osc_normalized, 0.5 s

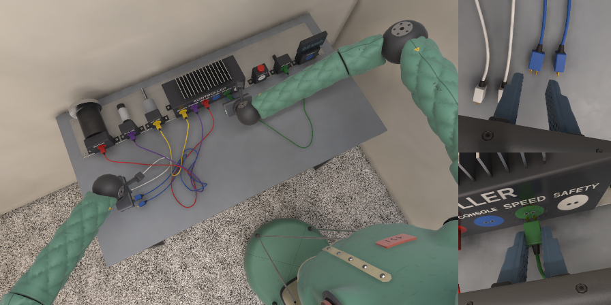R 794 0 44, 68 -1 -73, -2 -100 0, 17. L 599 515 64, 0 0 -100, -100 6 0, 28. Base. Camera 320 257 1141, 24 -13 -96, -45 -89 1

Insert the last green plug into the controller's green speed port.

[0.109, -0.002, -0.006, 0.000, 0.000, 0.000, 1.00, -0.003, 0.000, 0.002, 0.000, 0.000, 0.000, 0.50, 0.000, 0.000, 0.000]
